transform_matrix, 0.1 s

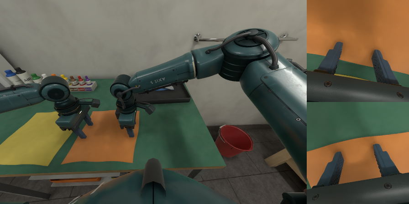R 371 90 21, -1 0 -100, -100 -2 1, 54. L 365 287 21, -1 0 -100, -100 -2 1, 53. Base. Head 0 41. Camera 113 0 399, 75 0 -66, 0 -100 0
right matrix: 0.024 -1.000 -0.011 0.371 -1.000 -0.024 0.000 0.090 0.000 0.011 -1.000 0.021; gripper: 0.054
left matrix: 0.022 -1.000 -0.007 0.365 -1.000 -0.022 -0.005 0.287 0.005 0.007 -1.000 0.021; gripper: 0.053
base: 0.000 0.000 0.000
head: 0.000 0.722

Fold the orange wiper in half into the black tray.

right matrix: 0.024 -1.000 -0.011 0.371 -1.000 -0.024 0.000 0.090 0.000 0.011 -1.000 0.015
left matrix: 0.022 -1.000 -0.007 0.369 -1.000 -0.022 -0.005 0.287 0.005 0.007 -1.000 0.015
head: 0.001 0.723
